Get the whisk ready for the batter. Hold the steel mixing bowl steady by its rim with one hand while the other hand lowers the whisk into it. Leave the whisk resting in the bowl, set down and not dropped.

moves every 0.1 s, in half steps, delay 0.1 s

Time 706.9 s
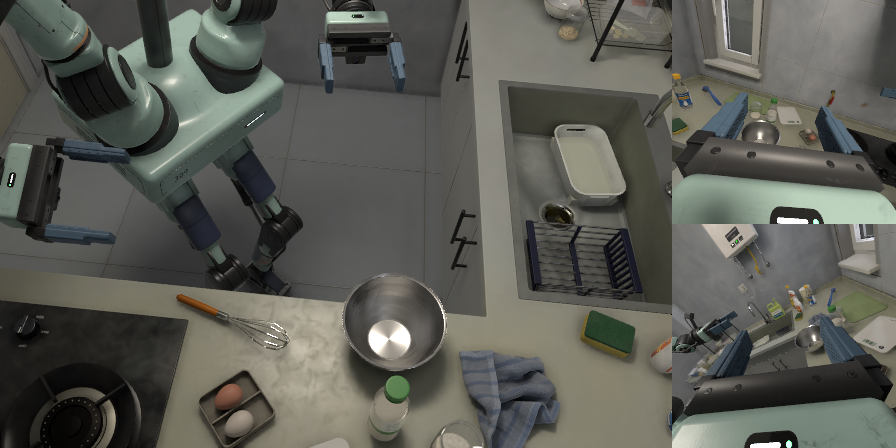C555 R438645361600507495493534406094e386596424 L515646415510507401401498489094e482598527

hold
R503506500500500503500 L503504497
R506516503500500508500 L507510490503500500500
R511532503501500516500 L516522482506500500500
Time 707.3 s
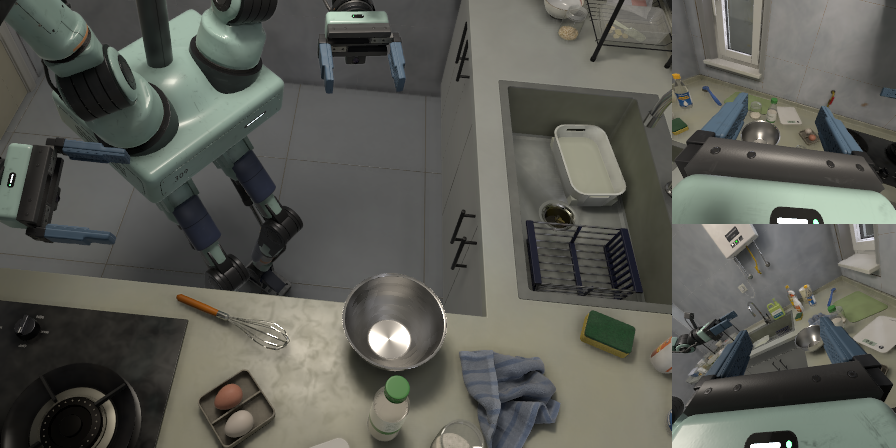C555 R438645361600508495493534406094e386596424 L515646414510507401401498489094e483598527

R518546505501502524500 L523532472507500502500
R524562505502502531500 L531544462511500503500
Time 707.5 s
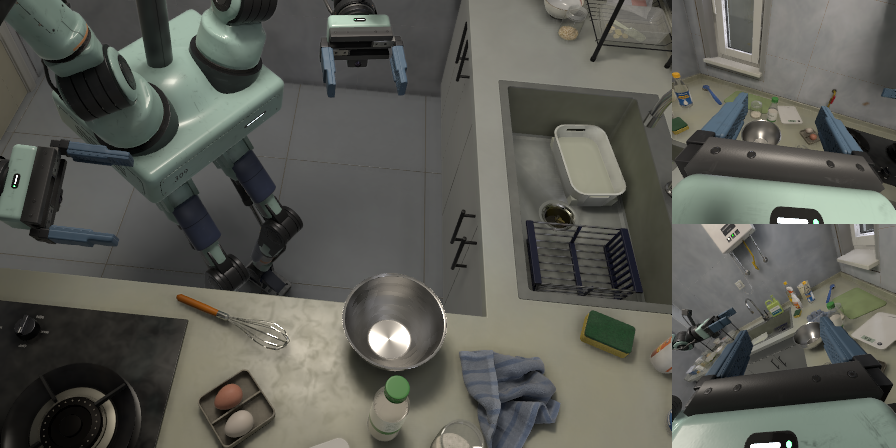C555 R440648361599513495491534406094e386596425 L517648413510509401401498489094e486598524

R527574508502502537500 L538554453514500503500
R527582508501502541500 L544562447516500502500
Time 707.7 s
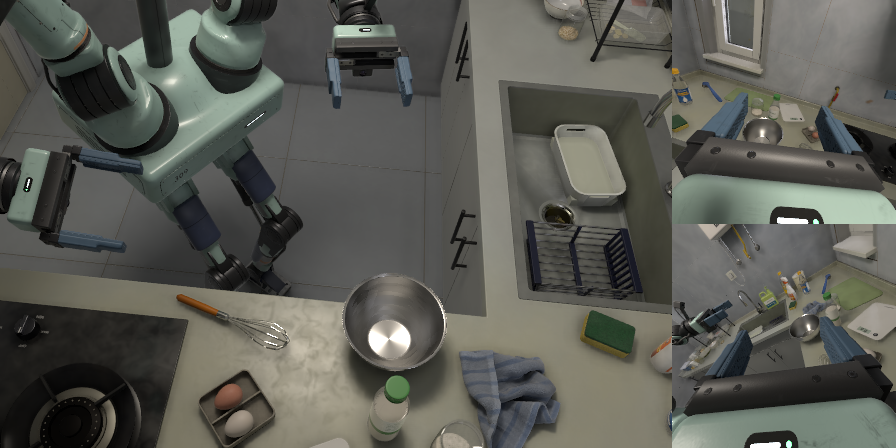C555 R442654362597523495487533406094e387596425 L520652409510512401401497489094e490599519

R527584508501502541500 L545566443516502502500
R525584506499502542500 L548566443516502502500
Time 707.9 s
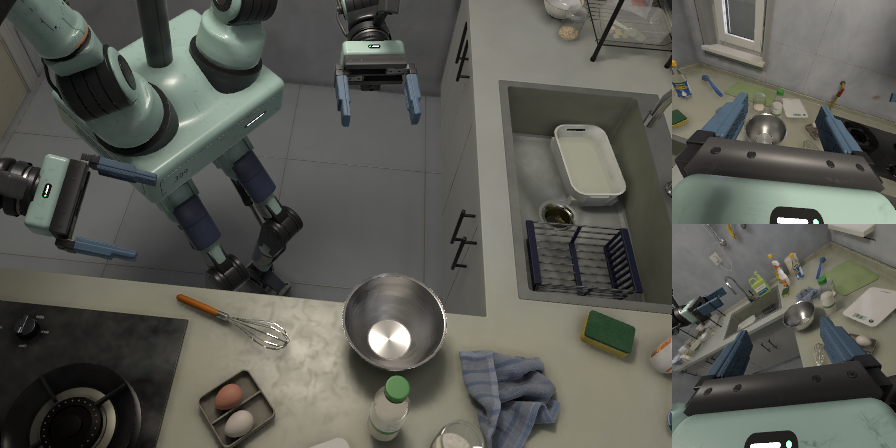C555 R444662363593535494483531407094e387596426 L524658404510517402401497489094e495600512

R525584506502504542496 L546566444517500503496
R525582506502504542500 L546568444517500503500
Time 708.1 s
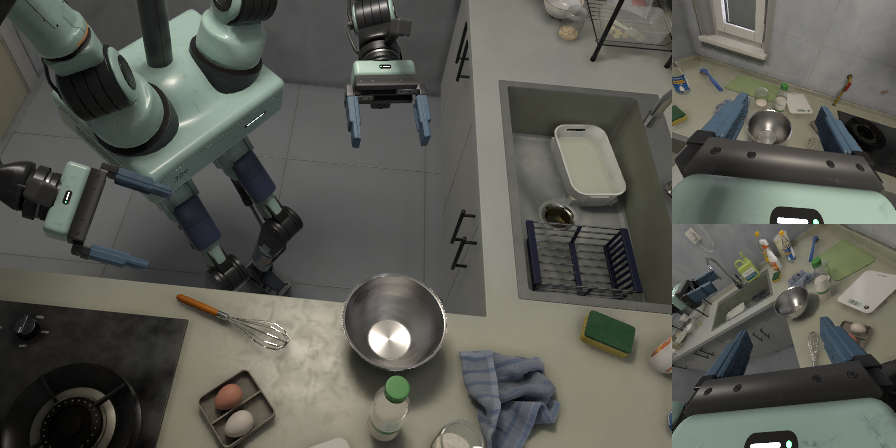C555 R447669363588547494478529407094e388596426 L528664399509522403401497490094e500603506

R524582508502502542495 L545568443517500503495
R524582508501502541500 L545568443517500503500
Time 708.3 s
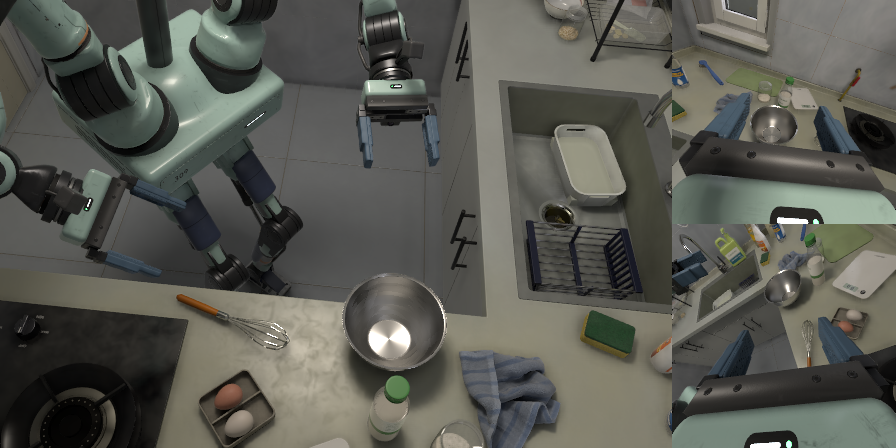C555 R449677364581558493473526407085e389596425 L532670394508527404401496490085e504606499

R522582509502502542493 L545568443518500502493
R521582508502502542500 L544568444517500500500
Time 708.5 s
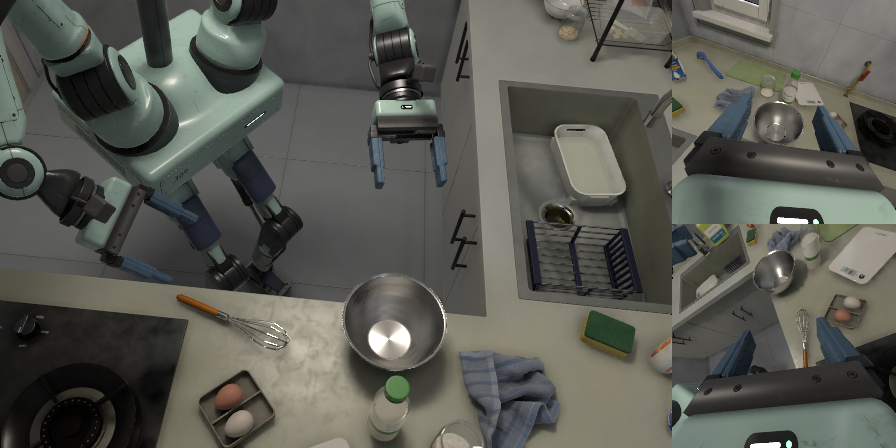C555 R451684365573568493470523407078e390596422 L536676388508533406401496490078e508609494

R520580506502502542494 L544570444516500502494
R518582505502502542500 L542570446516500502500
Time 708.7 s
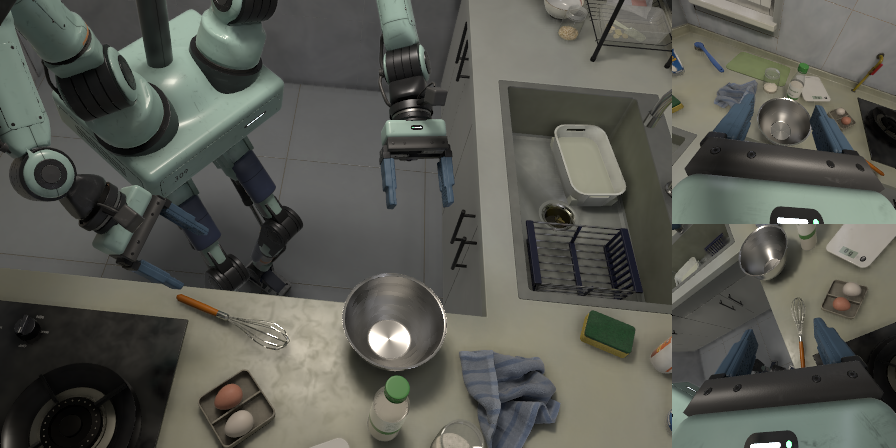C555 R453692365563578493466519408072e393597419 L540682383508538408401496490072e511614488

R517580506499504542494 L542570446517500503494
R517576506501504541500 L539568449516500502500
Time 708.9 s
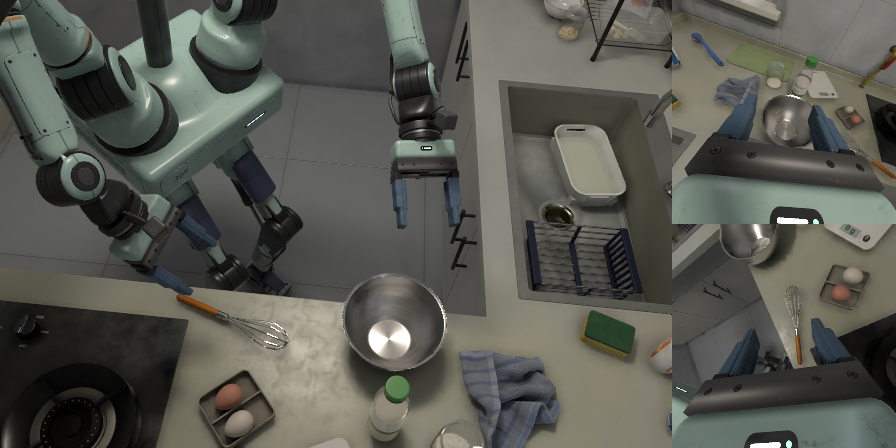C555 R455699366552585493464515408066e396598414 L544689378507542410401496490066e514619482

R514570506501502538500 L535564453514500503500
R511564503502502534495 L529558458513500502495
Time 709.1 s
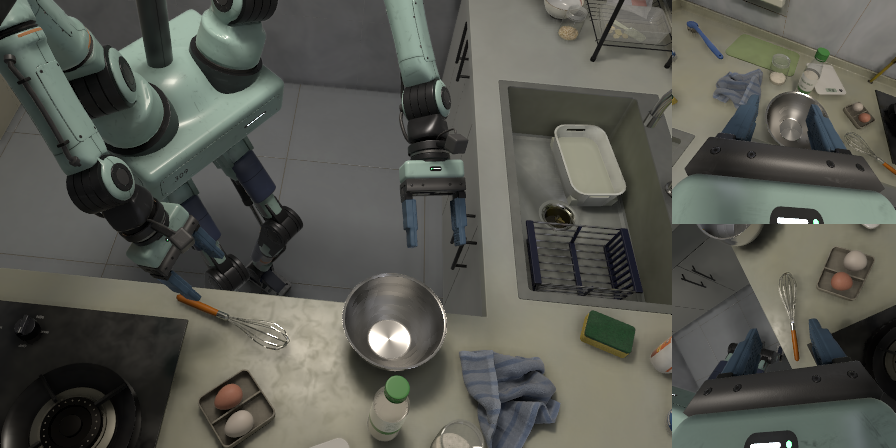C555 R456706367540591493461510408066e399600409 L547695373507547412401496490066e517624477

R507556502499502528500 L522548465511500500500
R506548500501502524500 L516540473508500500500
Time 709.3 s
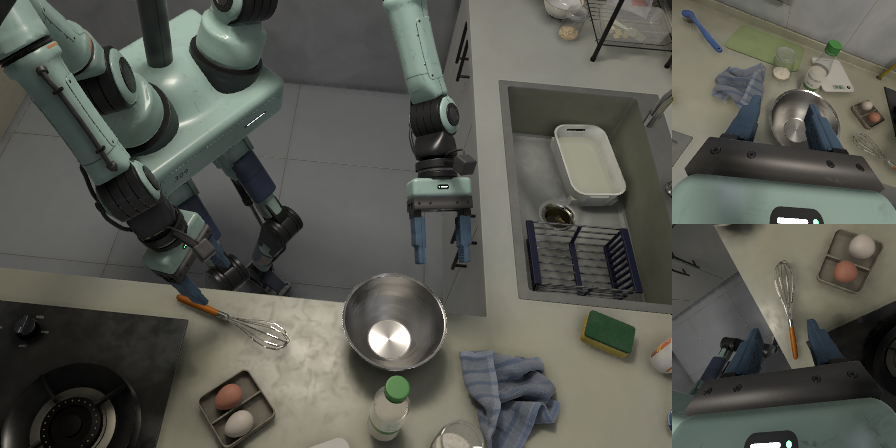C555 R457712367531595494460507409061e401602403 L550700370506551414401495490061e518628473

R504542502501502521500e539518468 L512532478507500502500
R501536501501502518500e550512483 L509528483
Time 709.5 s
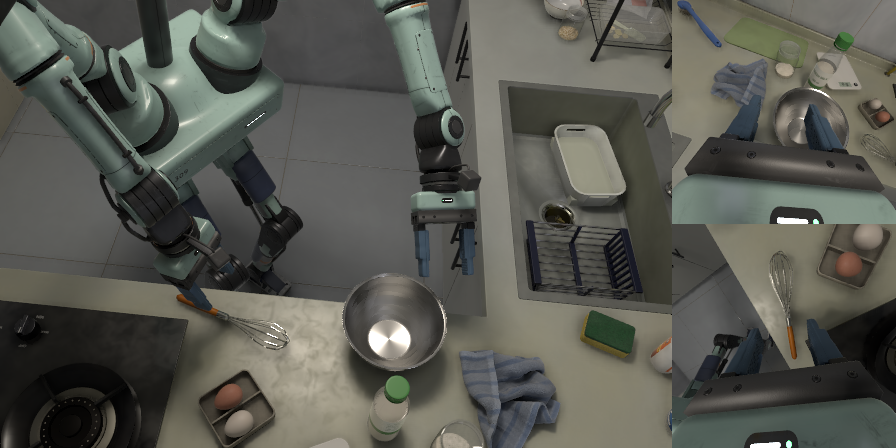C555 R458716367524597494459504409061e404604399 L551704367506553415401495490061e518631470

R500526500498502516500e551504498 L506522486504500502500
R499514499e535500502 L503514494
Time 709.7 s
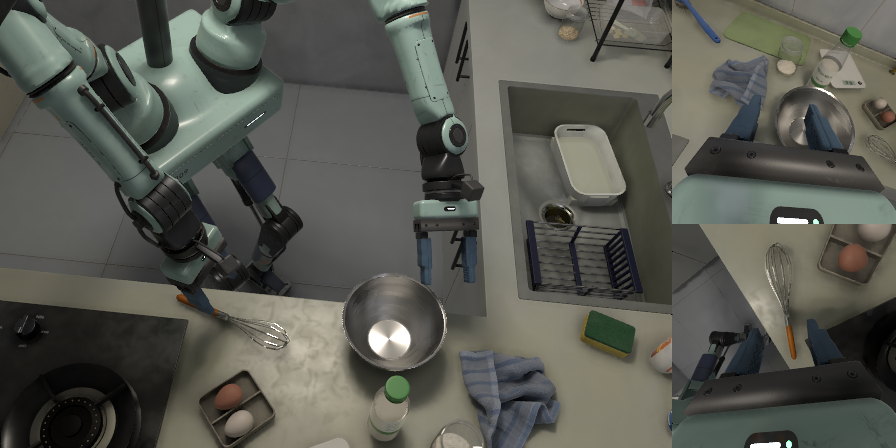C555 R458719367519598494459502409061e408605399 L552706366505554416401495490061e517633468

Re516500502
hold
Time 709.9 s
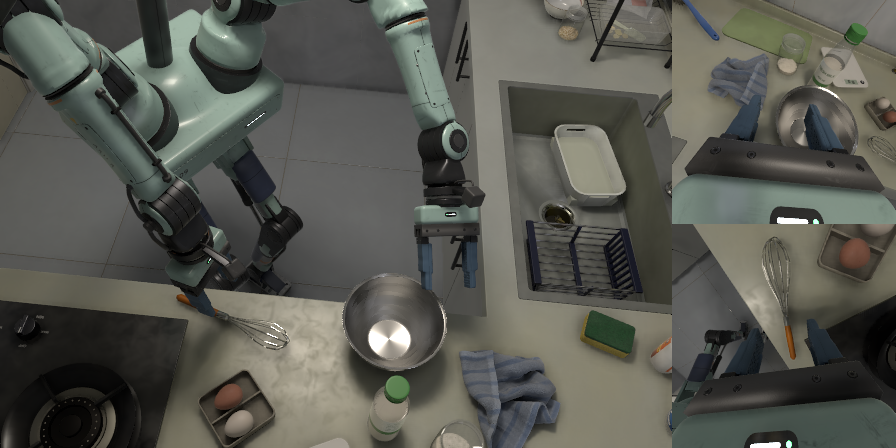C555 R458720367516598493458500409061e410605399 L552708365505555417401495490061e517633467

hold
hold
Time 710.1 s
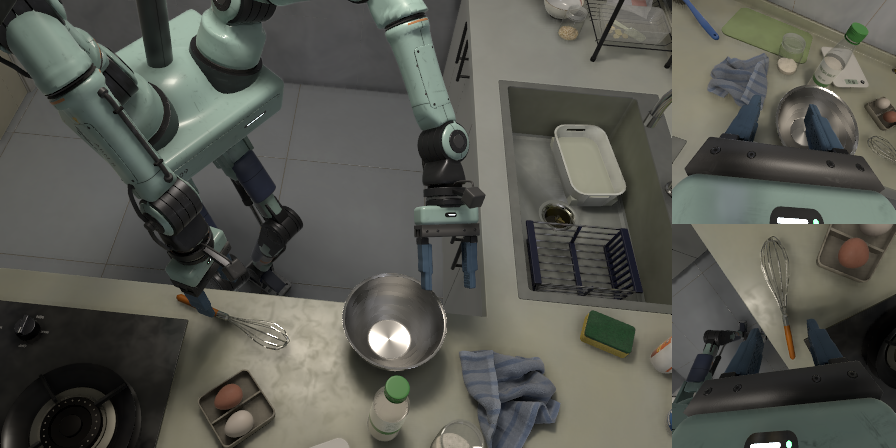C555 R458720367516598493458500409061e410605399 L552708365505555417401495490061e517633467

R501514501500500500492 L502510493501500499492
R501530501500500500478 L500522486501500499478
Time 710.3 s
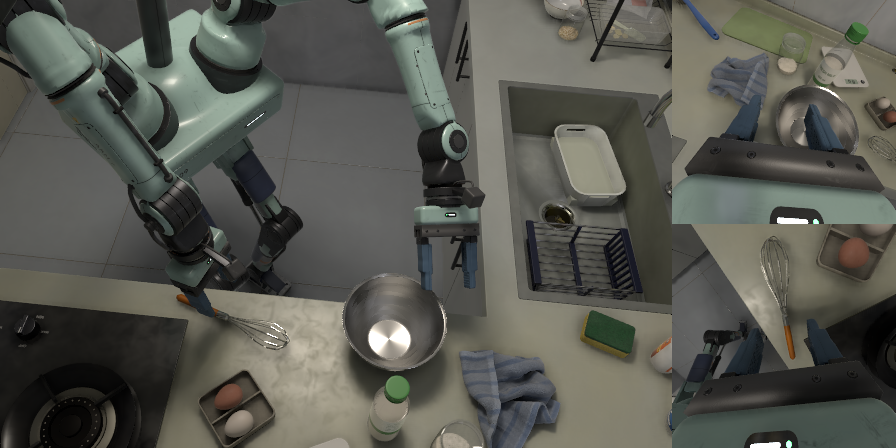C555 R458721367516598493458500409053e411605399 L552708365506555417401495490053e517633467

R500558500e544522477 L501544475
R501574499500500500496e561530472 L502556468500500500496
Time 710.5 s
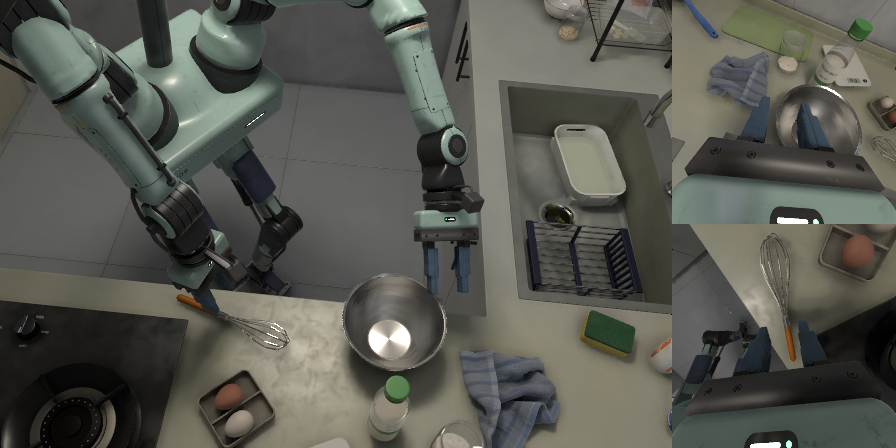C555 R458725367516598493458500409039e414607397 L552711363506555417401495490039e518636465

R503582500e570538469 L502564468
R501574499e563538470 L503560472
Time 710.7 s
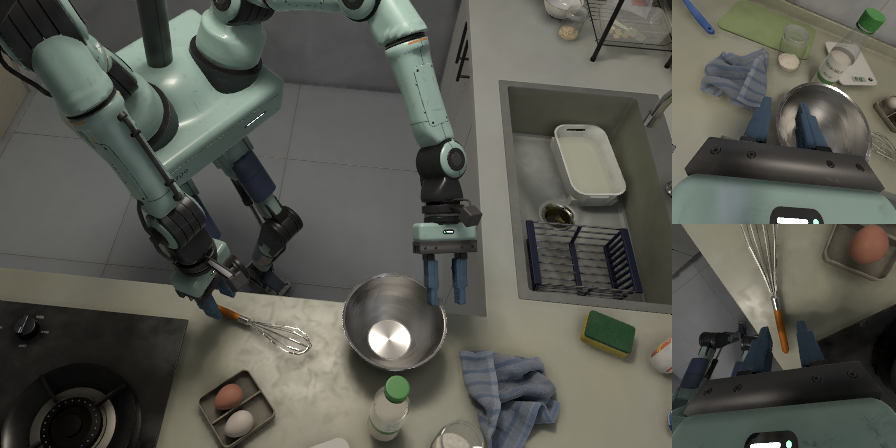C555 R458733367516598493458500409035e420610394 L553717360505555417401495490035e518641462

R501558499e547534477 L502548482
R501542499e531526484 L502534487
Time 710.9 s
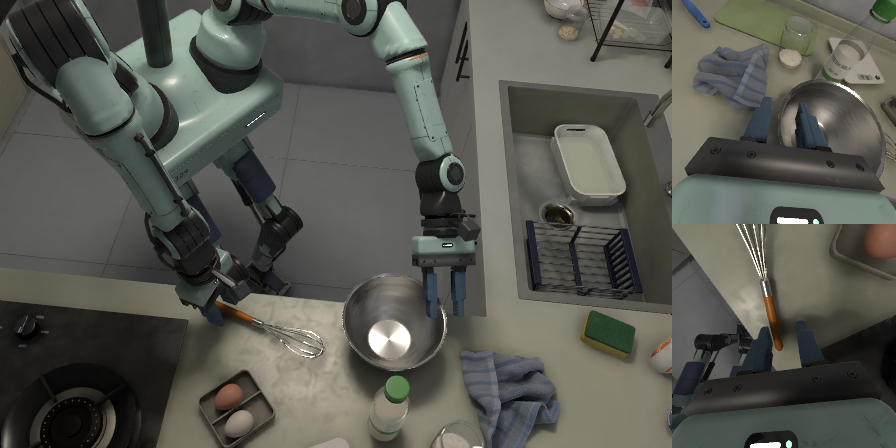C555 R458739367516599493458500409035e425613392 L553722358505555417401495490035e519646459

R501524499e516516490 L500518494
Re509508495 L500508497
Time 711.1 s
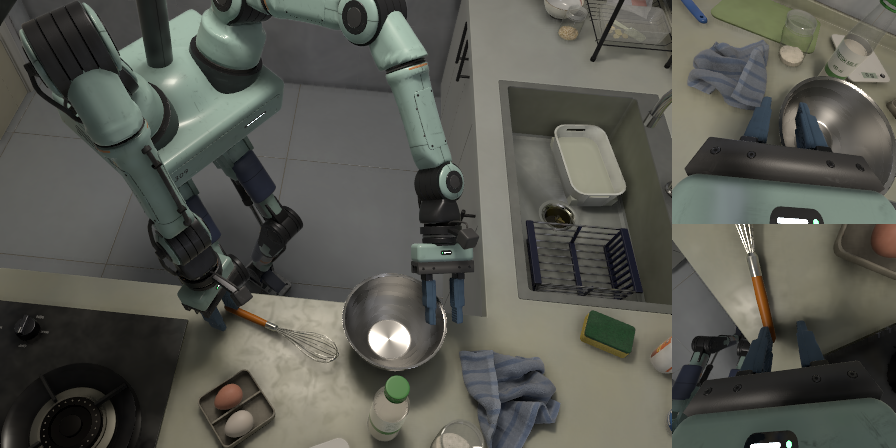C555 R459740367516598493458500409035e426614391 L553724357506555417401495490035e519648459

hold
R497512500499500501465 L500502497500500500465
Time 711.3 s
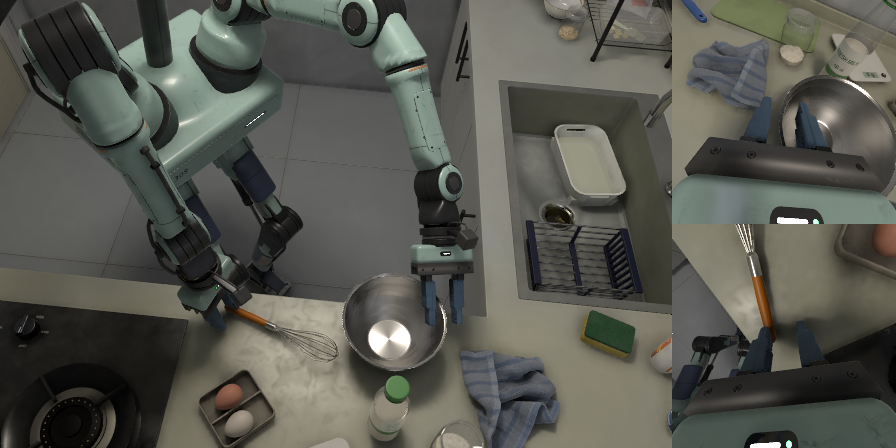C555 R459740367517598493458501409035e426614391 L553724357506555417401495490035e519648459

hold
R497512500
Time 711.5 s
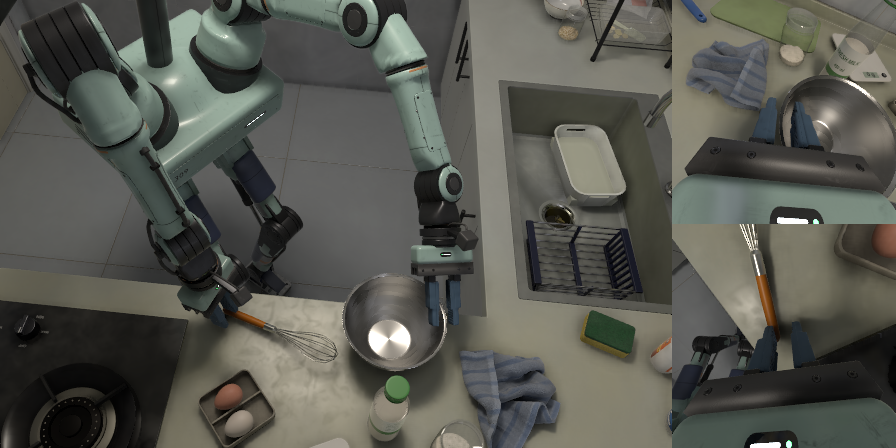C555 R459740367517598493458500409000e426614391 L553724357506555417401495490009e520648459

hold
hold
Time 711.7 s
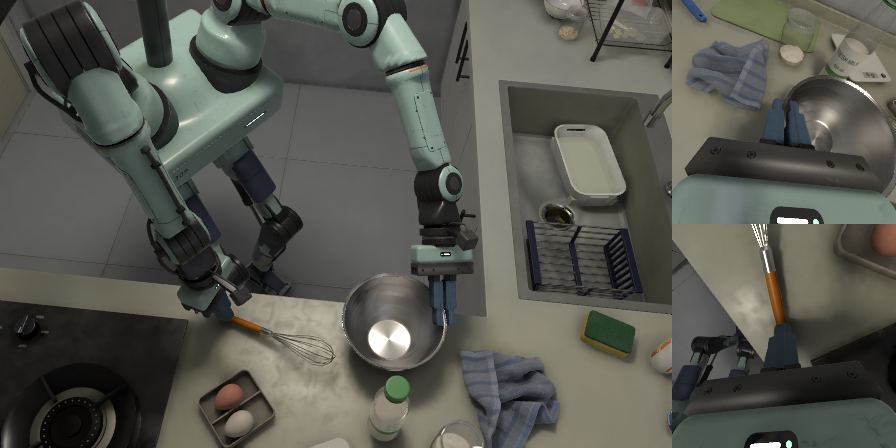C555 R459740367516598492458500409000e426614391 L553724357505555417401495490009e519648459

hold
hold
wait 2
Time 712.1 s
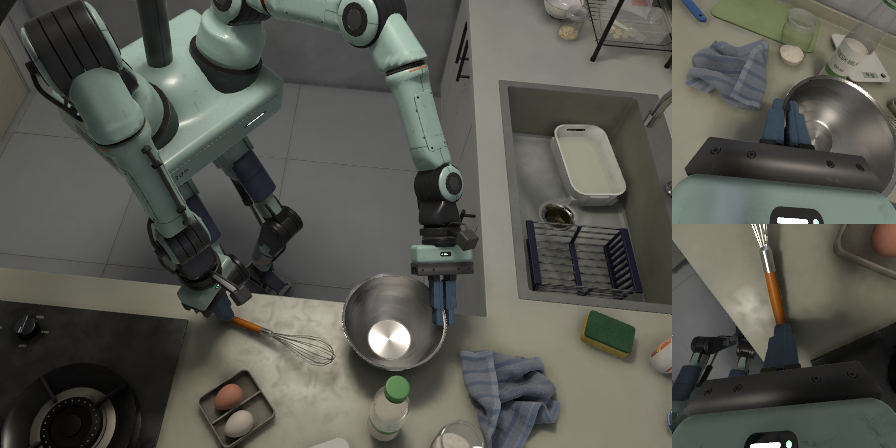C555 R459740367516598492458500409000e426614391 L553724357505555417401495490009e519648459

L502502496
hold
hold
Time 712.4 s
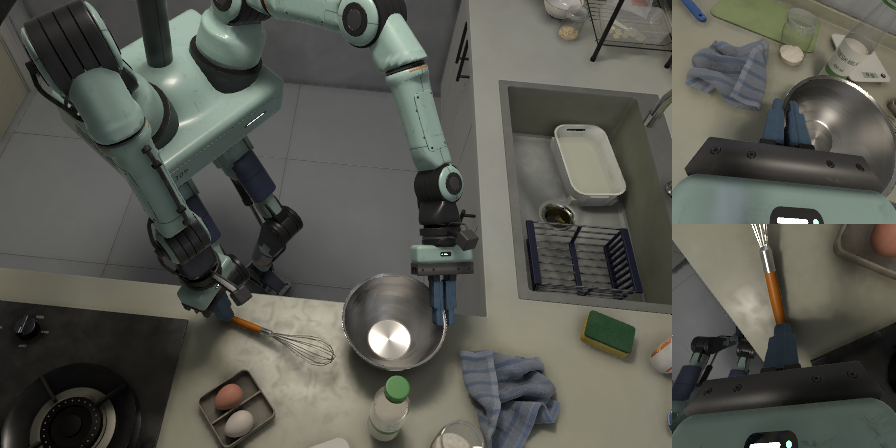C555 R459740367516598492458500409000e426614391 L553724357505555417401494490009e519648458

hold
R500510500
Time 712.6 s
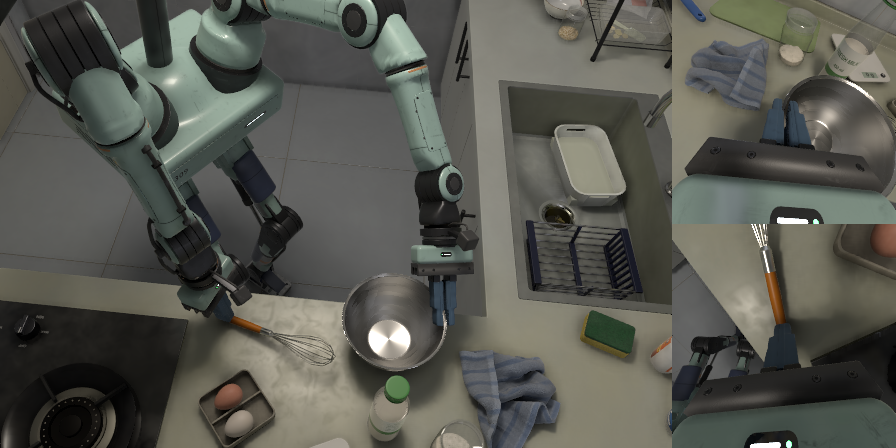C555 R459740367516598492458500409000e426614391 L553724357505555417401494490009e519648458

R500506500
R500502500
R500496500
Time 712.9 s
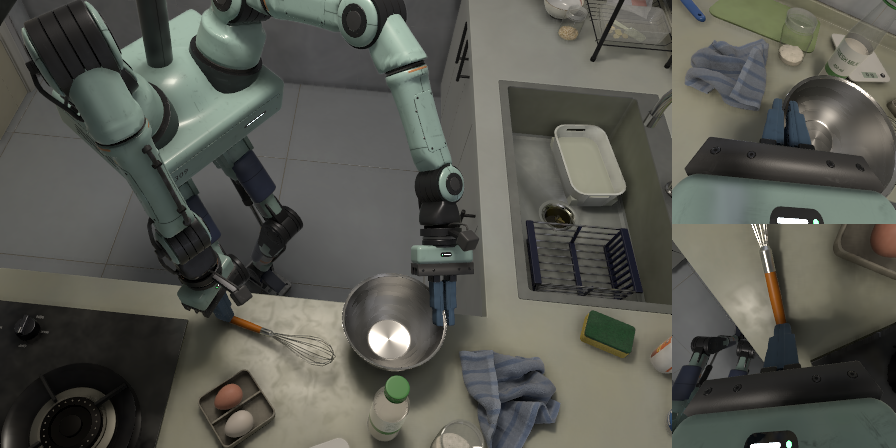C555 R459740367516598492458500409000e427614392 L553724357505555417401494490009e519648458

R500488500
R500478500500500500520
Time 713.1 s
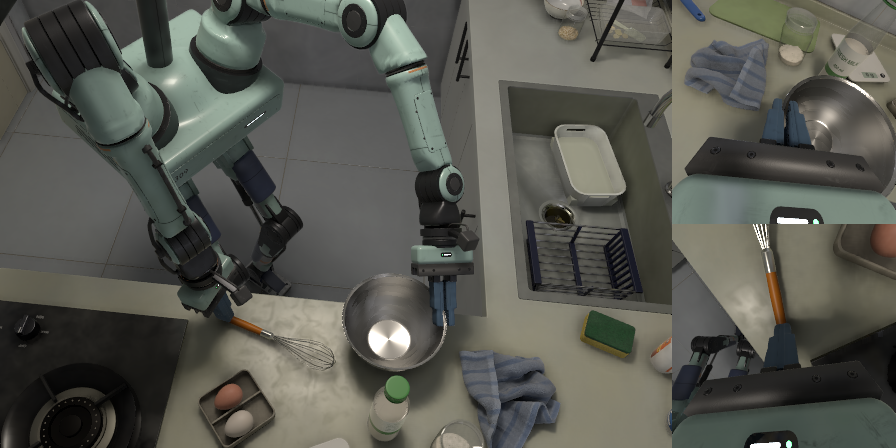C555 R459740367516598493458500409000e426614392 L553724357505555417401494491009e519648458

R501470499
R507464496501498501532e495478524
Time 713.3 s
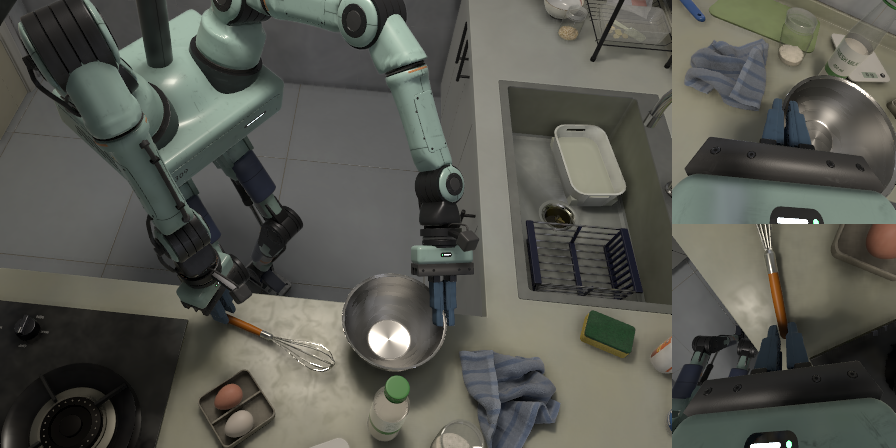C555 R459737367516598492458500409020e425612393 L553724357505555417401494491009e519648458

R527456488e504480527
R553450477501498501505e512486524
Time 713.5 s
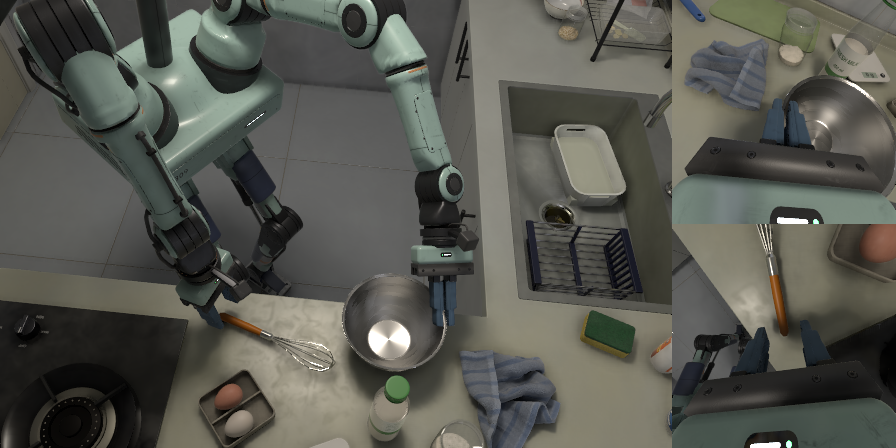C555 R460733366515599493459500409045e425610396 L553724357505555417401494490009e519648458

R573462469
R583482465
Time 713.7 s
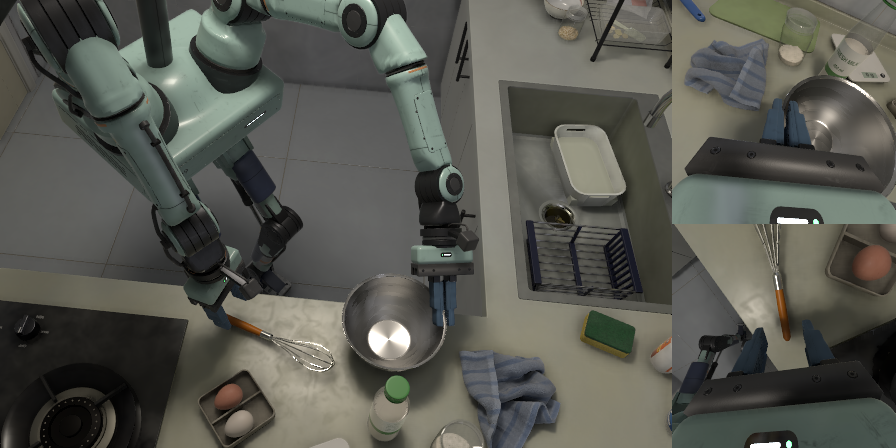C555 R466729363515599493459500409050e427610397 L553724357505555417401494490009e519648458

R571498470
R553504477
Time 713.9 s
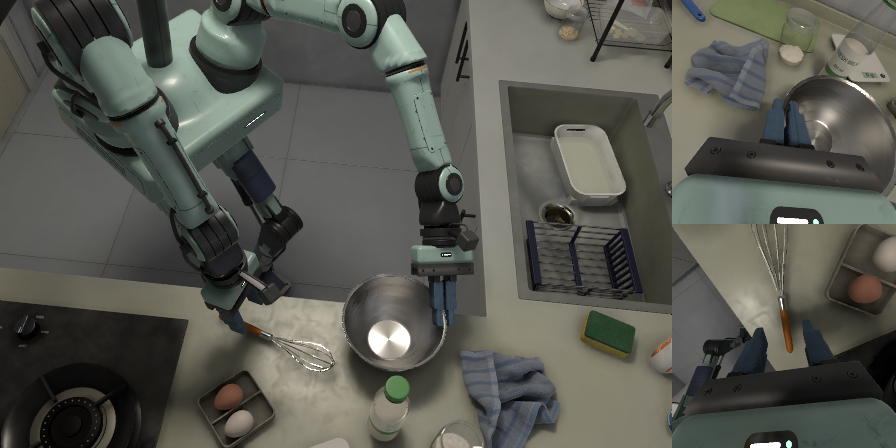C555 R474728360515599493459500409050e431612397 L553724357505555417401494490009e519648458

R527504488
R511502495
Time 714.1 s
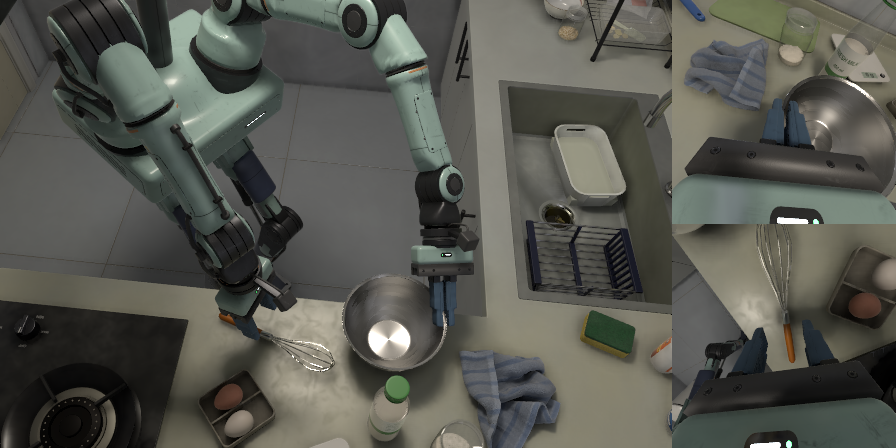C555 R477729359515599494459500409050e434613396 L553724357505555417401494490009e519648458

hold
hold
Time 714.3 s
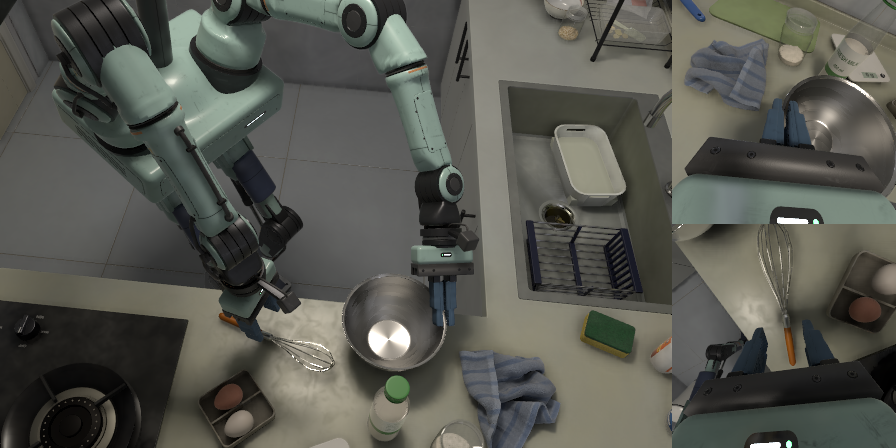C555 R477729359515599493459500409050e434614396 L553724357505555417401494490009e519648458

R503514497500500500486
R506528494499502499485
R507548493499504499500
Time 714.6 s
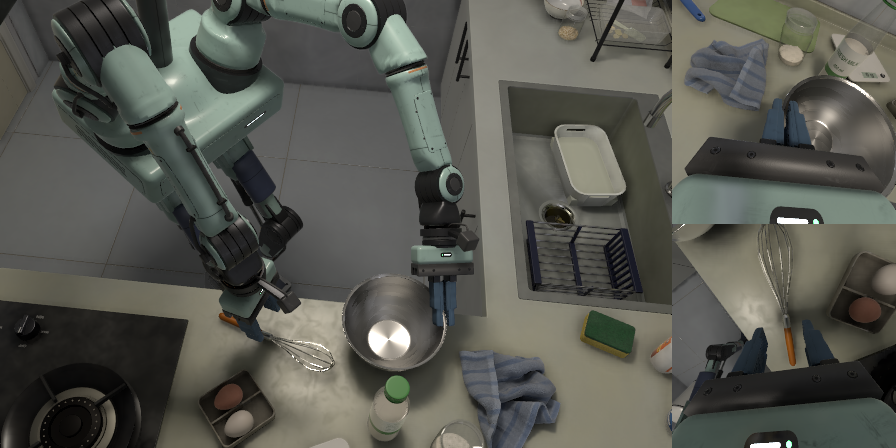C555 R477730359515599493459500409035e435615395 L553724357505555417401494490009e519648458

R507558493499504499500
R506554494
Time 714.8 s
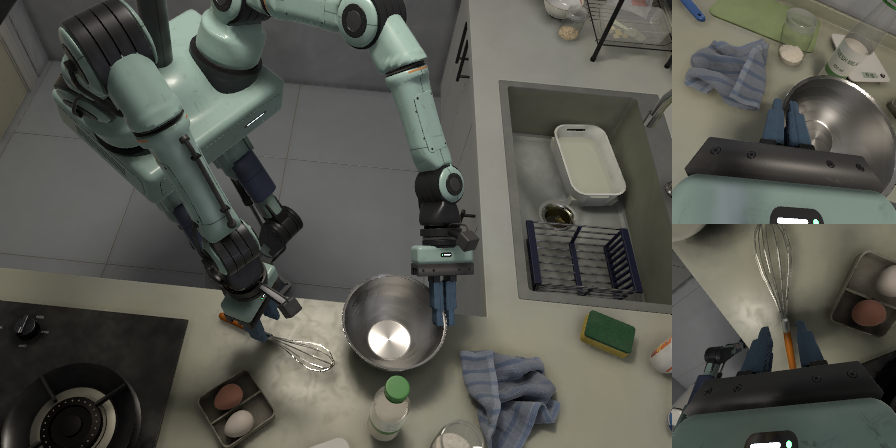C555 R478734358515599493458500409035e438618393 L553724357505555417401494490009e519648458

R503542497
R501524499
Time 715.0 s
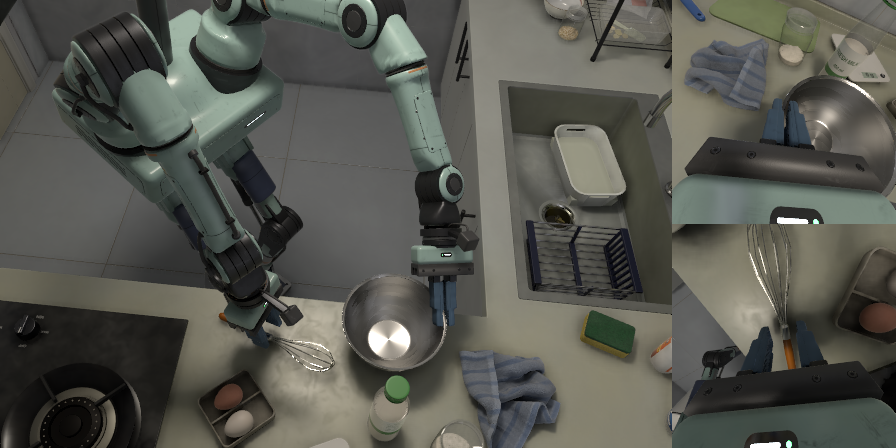C555 R479740357515599492457500410035e440621392 L553724357505555417401494490009e519648458

hold
R499502499500502500500
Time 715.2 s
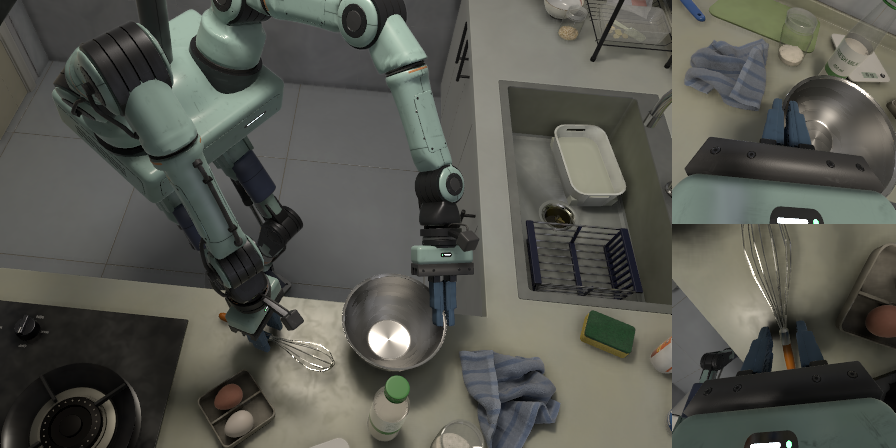C555 R479742357516598492457500410035e440621391 L553724357505555417401494490009e519648458

R500500500500502500465
hold
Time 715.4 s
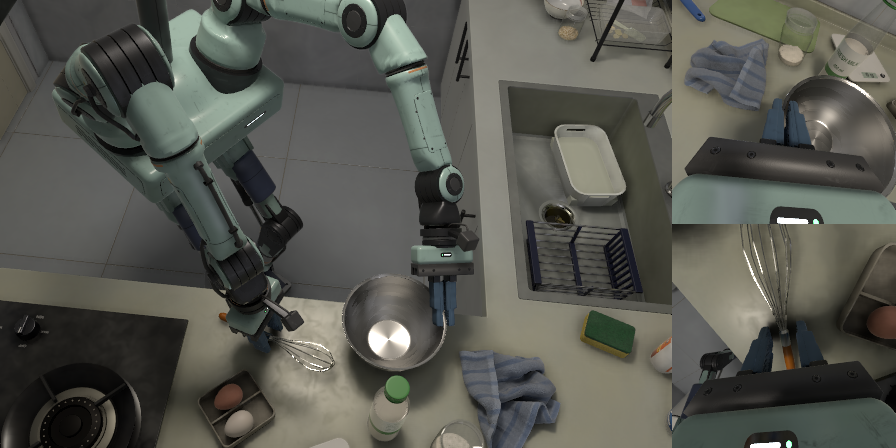C555 R479742357515598492457500410035e440621391 L553724357505555417401494490009e519648458

R500500500
hold
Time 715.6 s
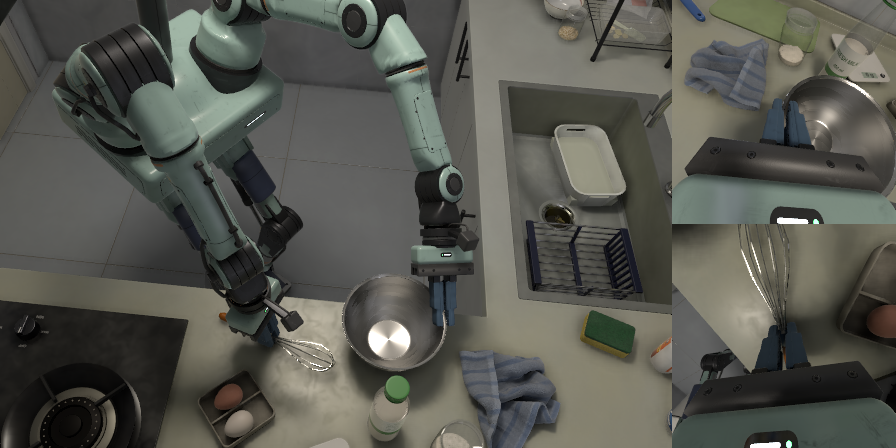C555 R479742357516598492456500410011e440621391 L553724357505555417401494490009e519648458

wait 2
R500486500
R500470500
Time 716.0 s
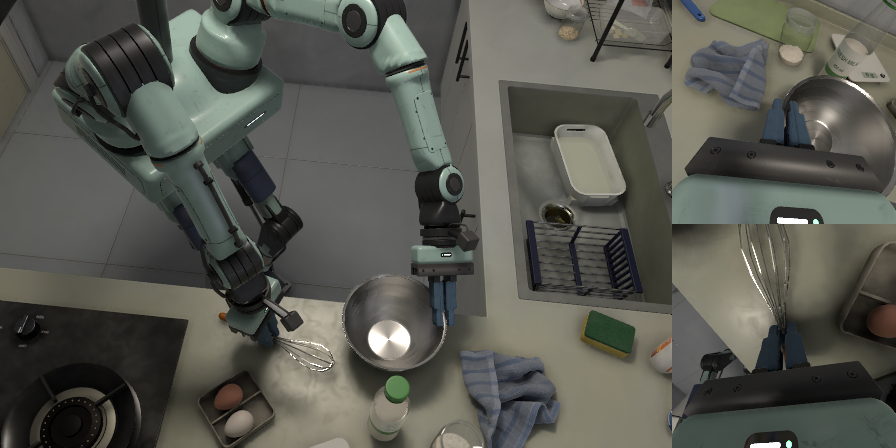C555 R479742357515598492456500410011e440621392 L553724357505555417401494490009e519648458

R500444500
R500422503500502500500
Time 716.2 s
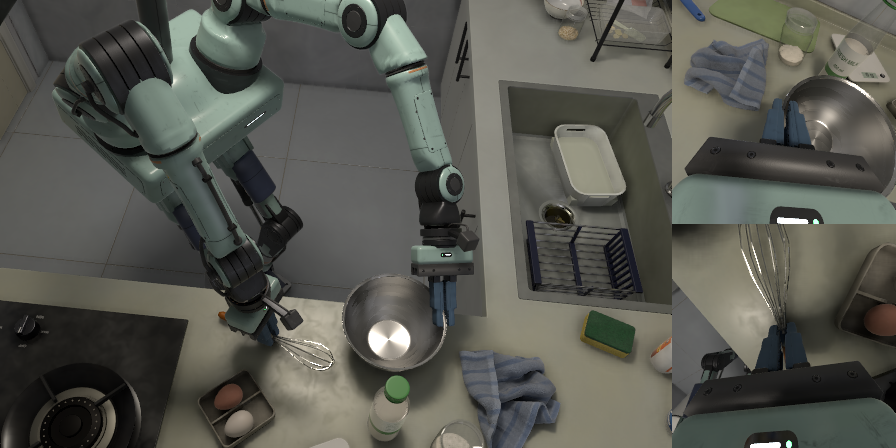C555 R479738357516598492456500410011e439618393 L553724357505555417401494490009e519648458

R500400506500506500500e471444550
R503388509500512500500e470442562
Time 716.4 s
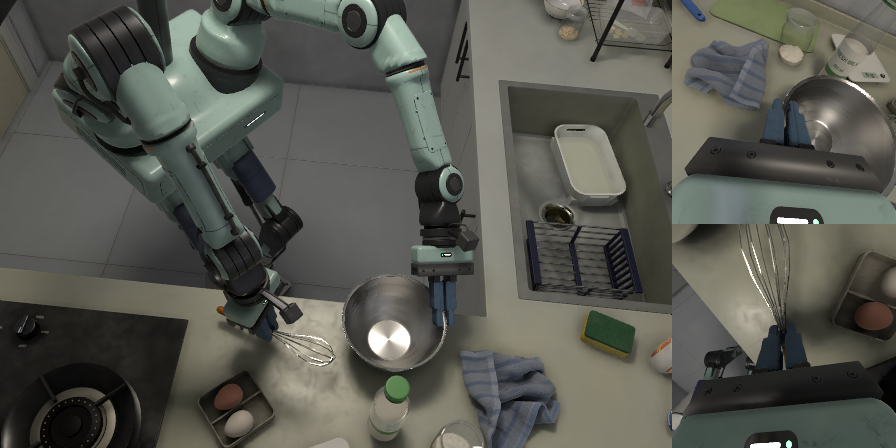C555 R479731358516598492456500410011e435613397 L553724357505555417401494490009e519648458

R512386516500516500500e479446570
R526390519501520499500e491456572
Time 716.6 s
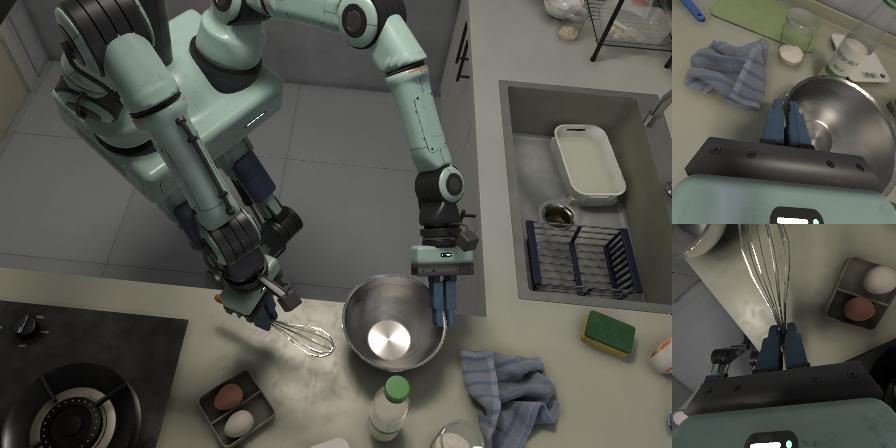C555 R479720359516598491452500412011e433608403 L553724357505555417401494490009e519648458

R558410522502522493500e517472570
R587432522497522486500e540488565
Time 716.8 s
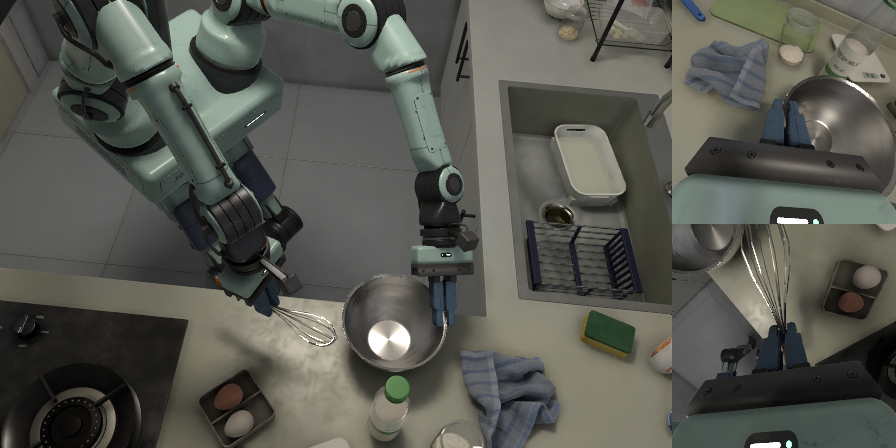C555 R481711360516598491447500415011e433605410 L553724357505555417401494490009e519648458

R613462514495520477500e560506554
R624480503494518470500e566518542
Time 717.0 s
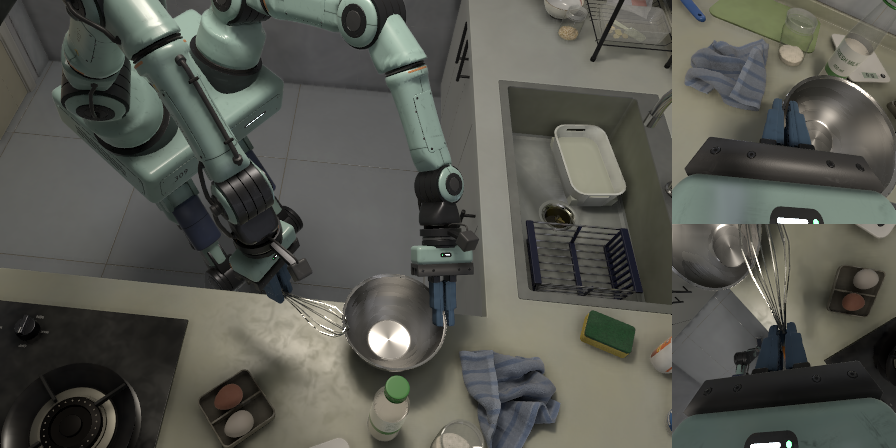C555 R490705362520597489441503419011e438605415 L553724357505555417401494490009e519648458

R627496491492518466500e569528528
R626506482489518463500e561534511
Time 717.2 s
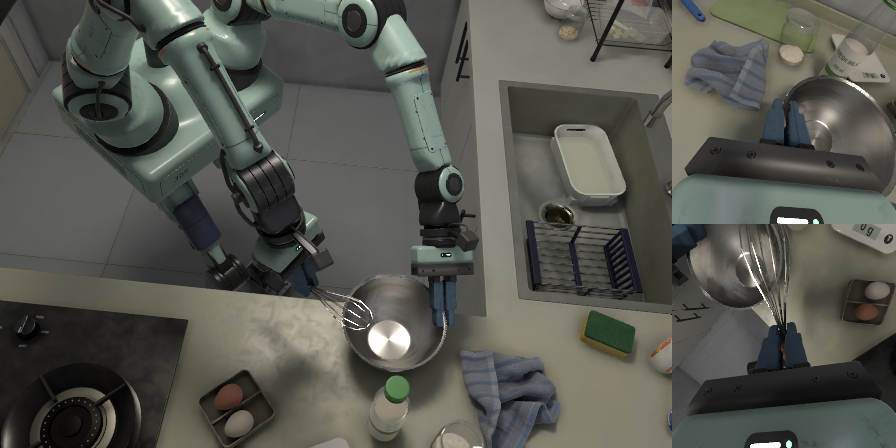C555 R501703363528595486437507423011e445607418 L553724357505555417401494490009e519648458

R625518474488518464500e553540491
R618532467487518466500
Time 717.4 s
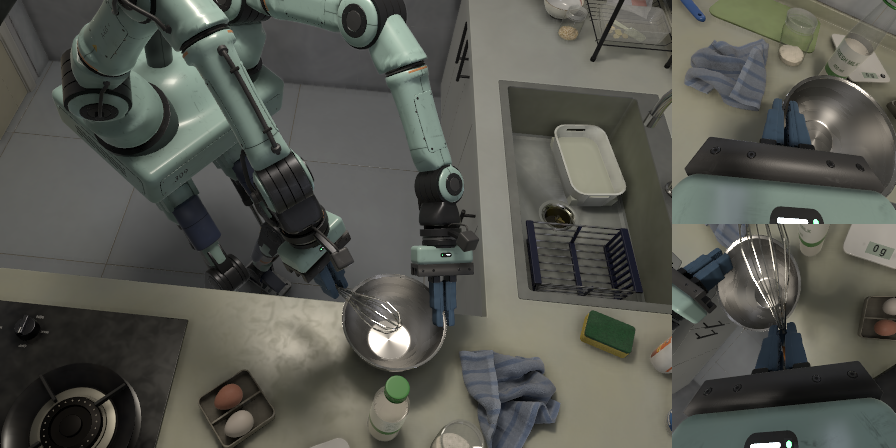C555 R513704361537591481434512426011e450611419 L553724357505555417401494490009e519648458

R610546461485518464500
R597560460484518466500
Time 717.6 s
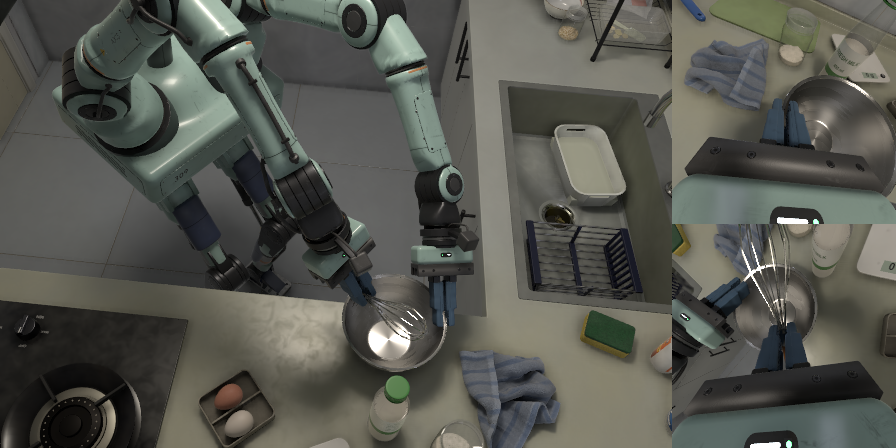C555 R523707358545586475431516429011e454616415 L553724357505555417401494490009e519648458

R574570459484516469500
R553572463485514473500
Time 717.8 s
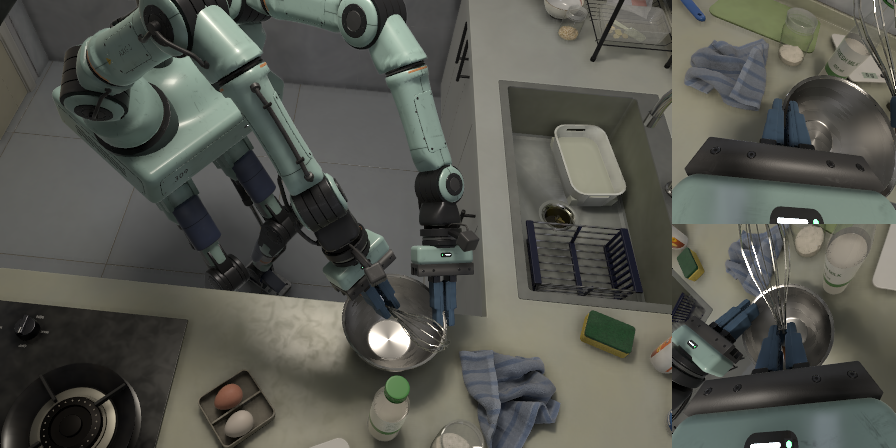C555 R532712355552579468429520432011e457621409 L553724357505555417401494491009e519648458

R533560468488512479500
R518540475490508484500
